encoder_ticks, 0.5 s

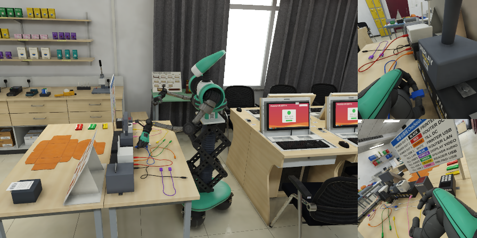R joints -12 44 26 108 112 -71 9, 397 -287 216, -13 91 -40, 99 14 0, 10, tips 17 30 106, 17 65 108, 7 43 74, -10 40 66, -21 39 59. L joints 33 4 -29 71 -31 -92 125, 597 213 21, 49 7 -87, 6 -100 -4, 4, tips 18 -33 107, 18 -59 109, 6 -45 62, -10 -44 56, -22 -42 51. Torso joints 299. Base. Camera 590 2022 934, -16 -92 -35, -99 16 3
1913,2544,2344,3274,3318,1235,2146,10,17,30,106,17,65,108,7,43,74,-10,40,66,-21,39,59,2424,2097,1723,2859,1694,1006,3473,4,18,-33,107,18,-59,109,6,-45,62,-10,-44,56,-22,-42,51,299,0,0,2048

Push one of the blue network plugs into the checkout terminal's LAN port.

1915,2545,2342,3272,3318,1235,2146,9,17,29,106,17,65,108,7,43,74,-10,40,66,-21,39,59,2466,2071,1730,2785,1688,1011,3495,0,20,-48,99,21,-43,98,6,-46,62,-10,-44,56,-21,-42,51,299,0,0,2048
